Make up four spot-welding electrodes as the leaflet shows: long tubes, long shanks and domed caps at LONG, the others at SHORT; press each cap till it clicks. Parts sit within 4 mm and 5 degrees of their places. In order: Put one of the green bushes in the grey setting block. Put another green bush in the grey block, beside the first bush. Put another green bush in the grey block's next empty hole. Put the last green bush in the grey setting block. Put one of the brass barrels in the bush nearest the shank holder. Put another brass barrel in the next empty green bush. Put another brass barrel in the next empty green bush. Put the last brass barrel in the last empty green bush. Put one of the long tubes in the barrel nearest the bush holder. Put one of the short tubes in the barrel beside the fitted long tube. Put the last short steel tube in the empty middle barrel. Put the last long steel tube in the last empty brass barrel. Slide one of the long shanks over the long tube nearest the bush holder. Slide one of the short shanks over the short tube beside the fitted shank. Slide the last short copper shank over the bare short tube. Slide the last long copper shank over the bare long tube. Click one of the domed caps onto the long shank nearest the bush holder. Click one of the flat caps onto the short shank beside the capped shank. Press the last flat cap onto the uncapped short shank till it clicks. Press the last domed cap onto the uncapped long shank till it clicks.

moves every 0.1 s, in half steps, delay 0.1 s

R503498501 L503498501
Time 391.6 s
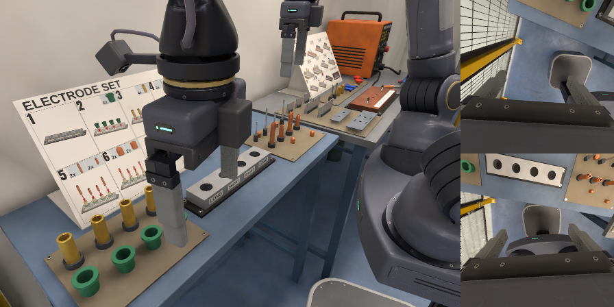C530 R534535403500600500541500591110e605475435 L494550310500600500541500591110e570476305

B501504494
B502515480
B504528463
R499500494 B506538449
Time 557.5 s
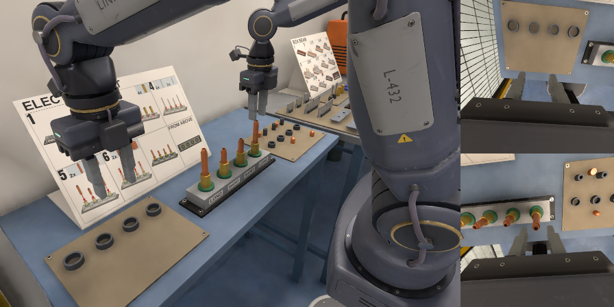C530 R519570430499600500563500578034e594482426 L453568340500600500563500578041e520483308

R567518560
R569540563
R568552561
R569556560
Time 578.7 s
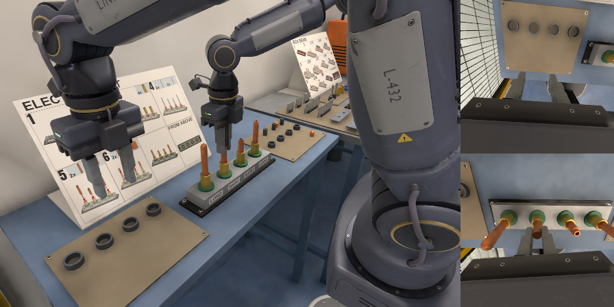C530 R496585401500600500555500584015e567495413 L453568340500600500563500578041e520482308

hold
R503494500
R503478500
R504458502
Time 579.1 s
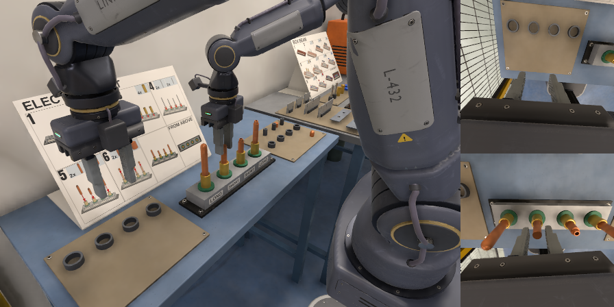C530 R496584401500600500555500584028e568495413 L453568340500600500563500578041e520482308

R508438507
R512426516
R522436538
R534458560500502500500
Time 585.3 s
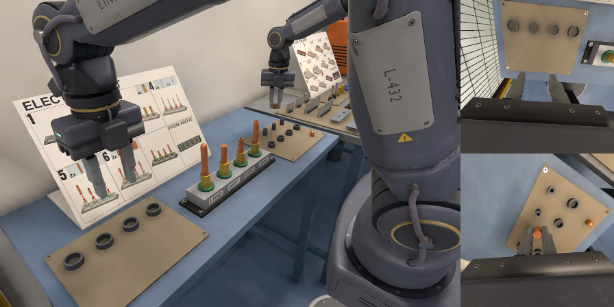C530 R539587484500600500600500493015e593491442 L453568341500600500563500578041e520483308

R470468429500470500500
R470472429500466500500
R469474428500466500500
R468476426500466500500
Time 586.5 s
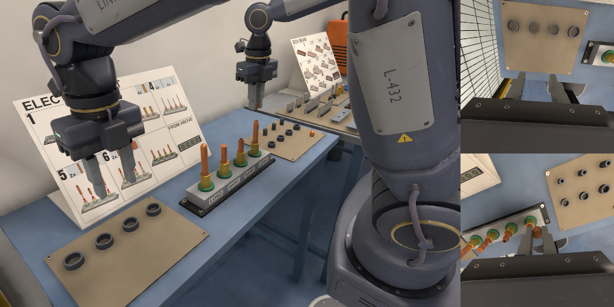C530 R517570436500600500578500562015e590484427 L453568341500600500563500578041e520483308

R467490422498482501500
R467510422500490500500
R469530428
R480538455
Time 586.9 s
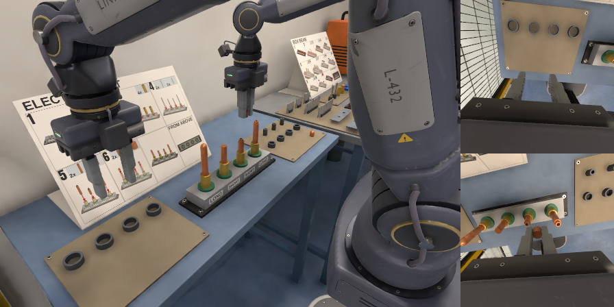C530 R508571417501600500570499571015e582486419 L453568340500600500563500578041e520483308

R492536481
R502520496500500503500e493506508
hold
hold
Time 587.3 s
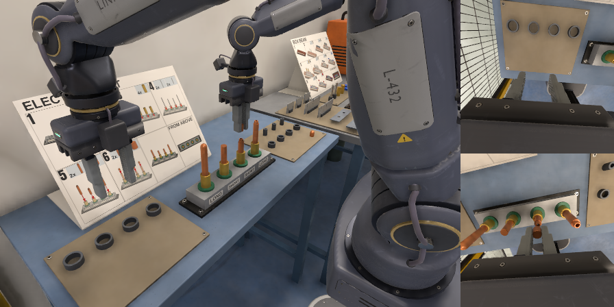C530 R507576415500600500570500571015e579487419 L453568341500600500563500578041e520482308

hold
R504512499
R506526501
R506526501
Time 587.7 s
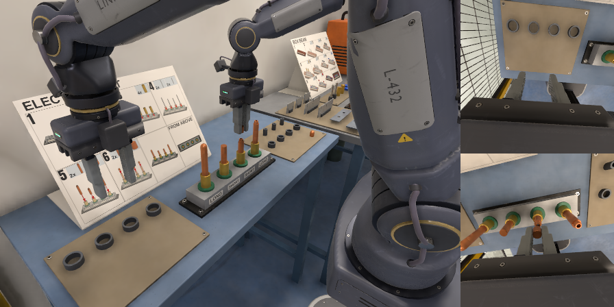C530 R507579415500600500570500571015e579488419 L453568340500600500563500578041e520483308

R506520501
R506516501
R503516500
R501514502
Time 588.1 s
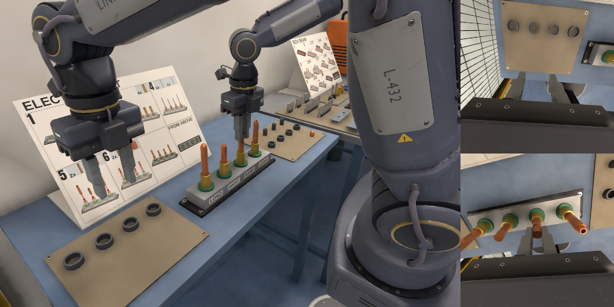C530 R507583415500600500570500571015e578489420 L453568340500600500563500578041e520483308

R503514500
R503514500
R503518500
R503518500
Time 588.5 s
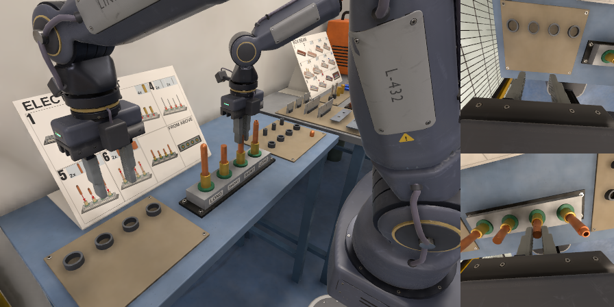C530 R507585415499600500570500571015e577489420 L454568340500600500563500578041e520482308

hold
R506508501
R506500501
R504498499
hold
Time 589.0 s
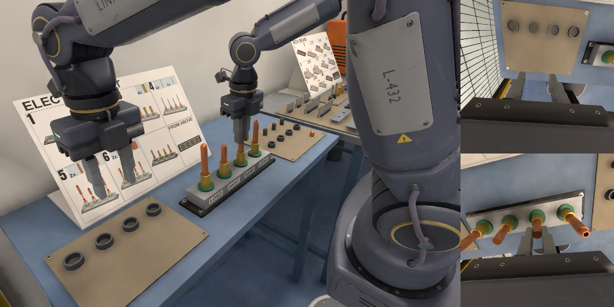C530 R507585415499600500570500571015e577489420 L453568341500600500563500578041e520483308

hold
hold
R503498500500500500513
hold
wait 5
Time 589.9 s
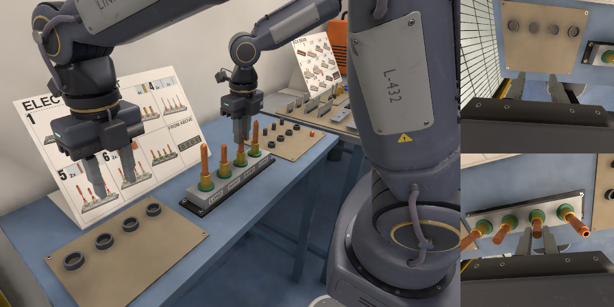C530 R507585415500600500570500571026e577489420 L453568340500600500563500578041e520483308

hold
R503496500
R503478500
R504458502
R509436505
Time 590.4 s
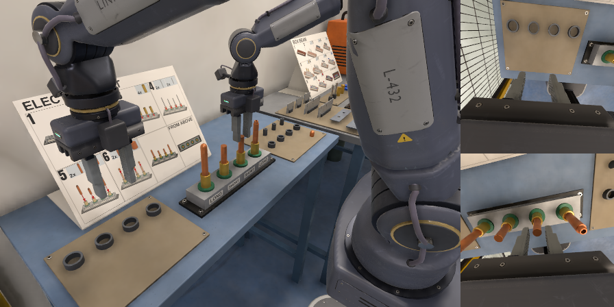C530 R507580415500600500570500571028e579488419 L453568340500600500563500578041e520483308

R514426512
R535438529
R554462547
R567488560
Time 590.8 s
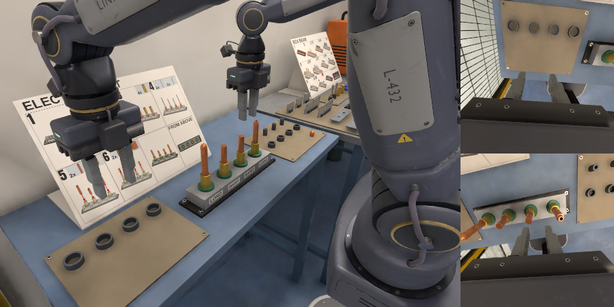C530 R514568421499600500570500571028e589483422 L453568340500600500563500578041e520483308

R574508566499498498500
R578522568499496498500
R581530571500494500500
R580532570500494500500
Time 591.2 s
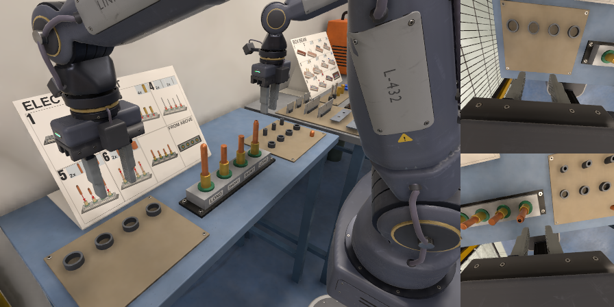C530 R528571434500600500569500573028e598480426 L453568341500600500563500578041e520483308

R581532569502496499500
R578532568502496499500
R578532568500494500500
R578532568
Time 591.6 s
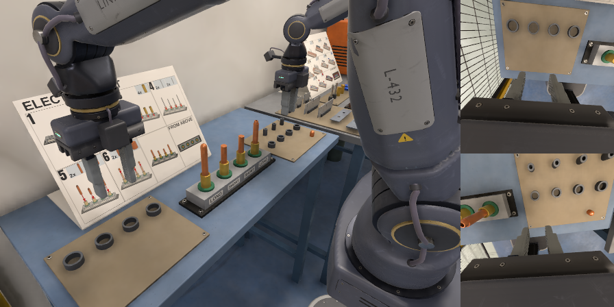C530 R545578449500600500566500575028e609479431 L453568341500600500563500578041e520483308

R577534567500496500500
R578538568
R577540567502496499500
R572548563
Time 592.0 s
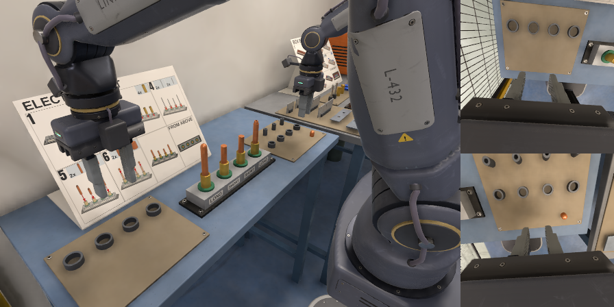C530 R562586464500600500564500577028e617479435 L453568341500600500563500578041e520483308

R562554553500500500500
R543552535
R522542518
R509524505
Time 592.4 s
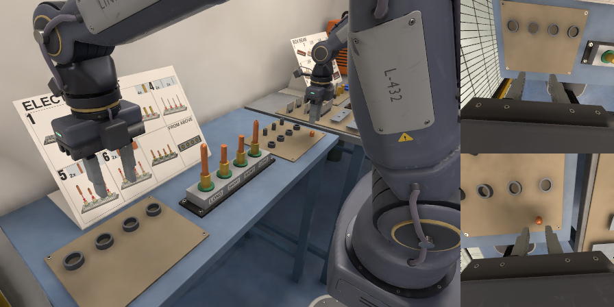C530 R574599475500600499563500578028e616483442 L454568341500600500563500578041e520483308

hold
hold
hold
R499510498
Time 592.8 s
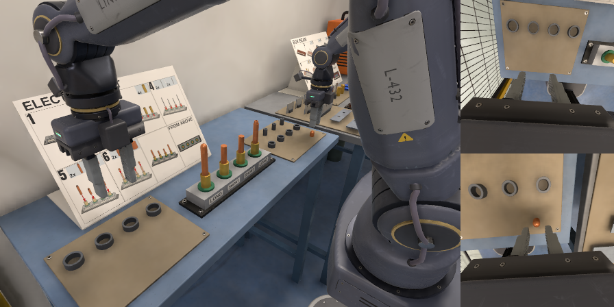C530 R574600475500600500563500578028e616483442 L454568341500600500563500578041e520483308

R499522498
R499532498
R499536498
R500534500
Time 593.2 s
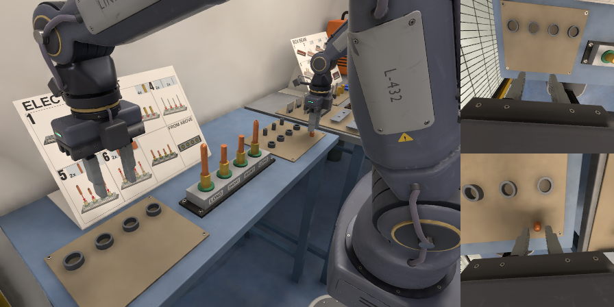C530 R573606475500600500563500578028e612486445 L453568341500600500563500578041e520483308

R502526499
R502514499
hold
R503498500
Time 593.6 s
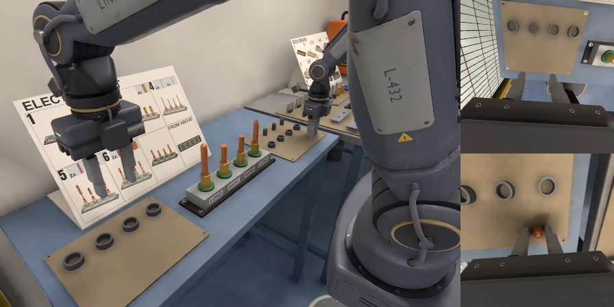C530 R573610475500600500563500578028e610488447 L453568341500600500563500578041e520483308

R503498500500500500472
hold
hold
hold
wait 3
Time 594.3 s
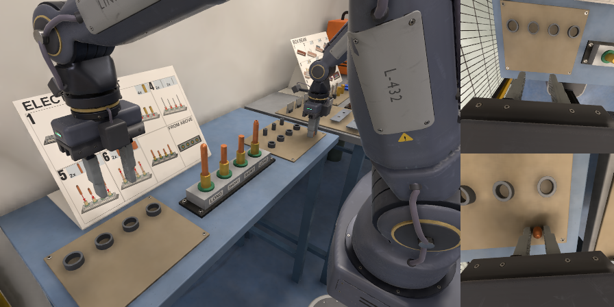C530 R573610475500600500563500578015e610488447 L453568341500600500563500578041e520483308

hold
R502496499
R502482499
R498464497
R489446489
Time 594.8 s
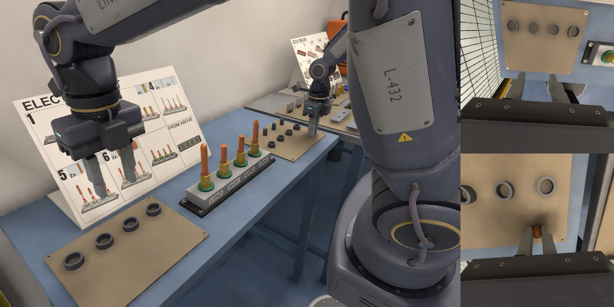C530 R573608475500600500563500578015e612486445 L453568341500600500563500578041e520483308

R477434480
R465434469
R457442460
R449448454
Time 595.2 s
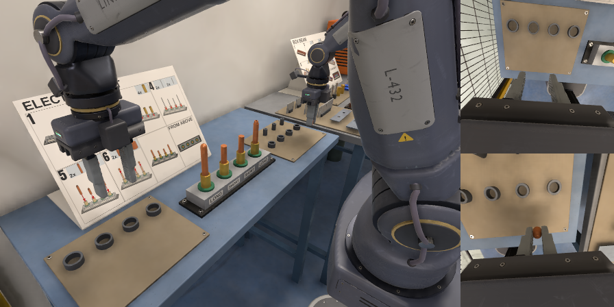C530 R568596471500600500563500578015e615482440 L454568341500600500563500578041e520483308

R442452451
R438454447
R436456443
R433456443
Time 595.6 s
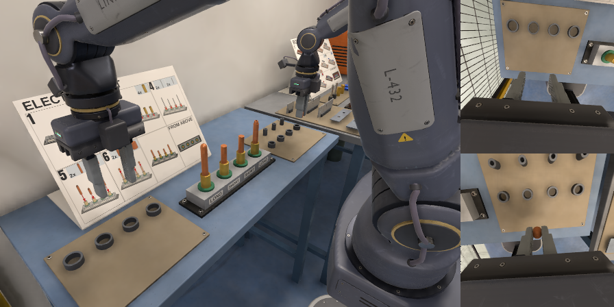C530 R555585460500600500563500578015e613480435 L453568341500600500563500578041e520483308

R433456443
R432456442
R432458442
R432460442
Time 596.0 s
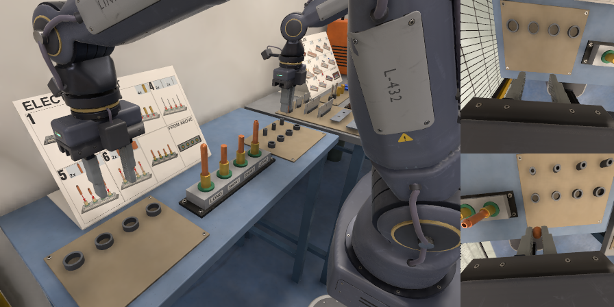C530 R540575447501600500563500578015e607479431 L453568341500600500563500578041e520483308

R431460440
R435470442
R437482445
R455502462
